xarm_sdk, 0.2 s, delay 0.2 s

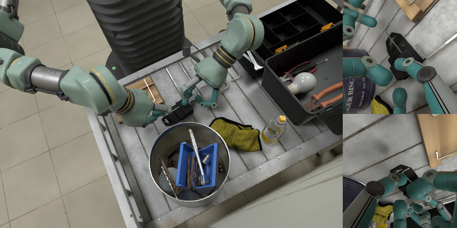R 555 -133 48, -4 32 -95, -56 78 28, 10, tips 0 3 146, 16 9 110, -15 9 110. L 550 -28 36, 10 -78 -62, -92 16 -35, 10, tips 0 0 146, 16 -10 109, -16 -9 108. Base. Camera 858 -147 643, -43 9 -90, 44 89 -12
right.set_servo_cartesian([555.1, -132.8, 48.1, 163.3, 8.6, -146.9])
right.set_gripper_position(63)
right.move_thumb(0.0, 3.4, 145.9)
right.move_index(16.2, 9.2, 110.0)
right.move_middle(-15.3, 9.1, 110.4)
left.set_servo_cartesian([550.3, -28.0, 35.9, -150.6, -45.0, -121.5])
left.set_gripper_position(57)
left.move_thumb(0.0, -0.4, 146.4)
left.move_index(16.4, -9.6, 108.5)
left.move_middle(-16.4, -9.5, 108.2)
base.move(0.0, 0.0, 0.0)

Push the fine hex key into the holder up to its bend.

right.set_servo_cartesian([554.9, -131.1, 35.6, 163.3, 8.6, -146.9])
right.set_gripper_position(55)
right.move_thumb(0.0, -0.2, 147.4)
right.move_index(16.4, 9.5, 108.3)
right.move_middle(-16.4, 9.3, 108.5)
left.set_servo_cartesian([548.3, -28.3, 23.4, -152.3, -44.7, -120.3])
left.set_gripper_position(141)
left.move_thumb(0.0, 21.5, 154.5)
left.move_index(16.5, -10.3, 108.3)
left.move_middle(-16.4, -9.6, 107.8)
base.move(0.1, 0.1, 0.0)
